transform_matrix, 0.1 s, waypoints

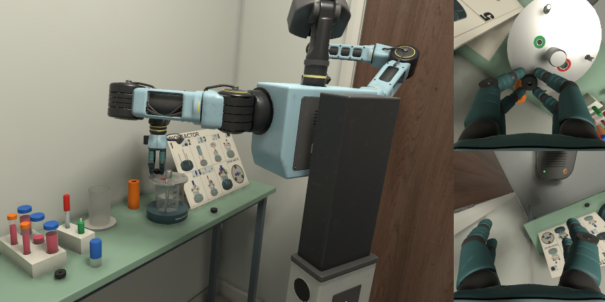R 366 -301 411, 0 0 -100, 0 100 0, 112, tips 19 -66 131, 19 66 131, -19 66 131, -19 -66 131. L 496 272 164, 0 0 -100, -91 41 0, 11, tips 19 14 131, 19 -14 131, -19 -14 131, -19 13 131. Base. Camera -627 680 546, 82 -51 -24, -51 -86 8
right matrix: -1.000 0.002 -0.002 0.366 0.002 1.000 0.001 -0.301 0.002 0.001 -1.000 0.411; gripper: 0.112; thumb: 0.019 -0.066 0.131; index: 0.019 0.066 0.131; middle: -0.019 0.066 0.131; ring: -0.019 -0.066 0.131
left matrix: -0.410 -0.912 -0.002 0.496 -0.912 0.410 -0.001 0.272 0.002 0.002 -1.000 0.164; gripper: 0.011; thumb: 0.019 0.014 0.131; index: 0.019 -0.014 0.131; middle: -0.019 -0.014 0.131; ring: -0.019 0.013 0.131
base: 0.000 0.000 0.000

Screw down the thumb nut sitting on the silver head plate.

right matrix: -1.000 0.002 -0.001 0.366 0.002 1.000 0.001 -0.301 0.001 0.001 -1.000 0.411
left matrix: 0.267 -0.964 -0.003 0.496 -0.964 -0.267 -0.002 0.271 0.001 0.003 -1.000 0.164; middle: -0.019 -0.015 0.131
base: 0.000 -0.001 -0.001
